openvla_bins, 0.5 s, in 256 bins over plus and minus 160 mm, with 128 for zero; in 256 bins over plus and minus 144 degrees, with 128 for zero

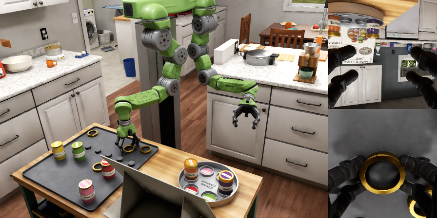R -184 206 1495, 5 88 46, 83 -29 48, 39, tips 19 -27 146, 18 28 146, -18 28 146, -18 -28 146. L 394 70 1393, -28 73 -62, 95 11 -31, 68, tips 19 42 147, 18 -42 147, -18 -41 147, -18 42 147. Base. Camera 883, -5 -89 -46

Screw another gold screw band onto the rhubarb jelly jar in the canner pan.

116 77 75 127 112 119 49 128 128 128 128 128 128 128 128 128 128 128 128 128 128 128 128 128 128 138 128 128 128 128 128 128 128 128 128 128 128 128 128 128 128
